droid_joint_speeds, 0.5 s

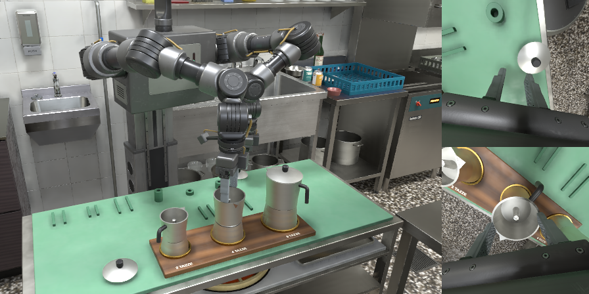R joints 107 0 -129 57 -65 35 111, 654 -118 181, 0 0 -100, -62 78 0, 75. L joints 106 12 -126 124 -54 -3 -113, 404 127 89, 0 -1 -100, -79 61 0, 34. Torso joints 838. Base. Camera 1397 -662 727, -75 52 -41, 56 83 3

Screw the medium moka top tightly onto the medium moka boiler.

[0.01, 0.00, 0.00, 0.00, 0.00, 0.00, -1.98, 0.32, 0.00, 0.00, 0.00, 0.00, 0.00, 0.00, 0.00, 0.69, -0.001, 0.000, 0.000, 0.000]
